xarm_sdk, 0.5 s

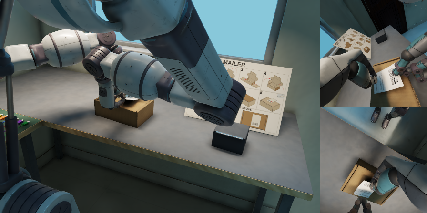R 550 32 111, 89 -7 -44, -42 19 -89, 0, tips 22 49 153, 26 64 153, 9 56 79. L 642 19 125, 1 -6 -100, -18 98 -6, 0, tips 21 -48 153, 25 -65 155, 9 -54 85. Base. Camera -349 -413 575, 86 26 -44, 31 -95 5
right.set_servo_cartesian([550.3, 31.8, 111.2, -116.4, 8.1, -98.5])
right.set_gripper_position(0)
right.move_thumb(21.8, 48.5, 152.6)
right.move_index(25.8, 63.7, 153.3)
right.move_middle(8.7, 56.1, 78.6)
left.set_servo_cartesian([642.1, 18.8, 125.3, -176.3, 0.2, -169.9])
left.set_gripper_position(0)
left.move_thumb(21.0, -48.2, 152.5)
left.move_index(25.2, -65.0, 154.8)
left.move_middle(9.0, -54.2, 85.3)
base.move(0.0, 0.0, 0.0)

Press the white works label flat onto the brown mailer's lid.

right.set_servo_cartesian([550.1, 31.7, 112.6, -116.5, 8.1, -98.5])
right.move_thumb(21.7, 47.5, 152.6)
right.move_index(25.8, 64.8, 153.3)
right.move_middle(8.7, 56.2, 78.5)
left.set_servo_cartesian([640.6, 19.7, 94.6, -176.3, 0.2, -169.9])
left.move_thumb(21.1, -51.1, 152.0)
left.move_index(26.0, -62.6, 154.0)
left.move_middle(8.9, -54.3, 85.9)
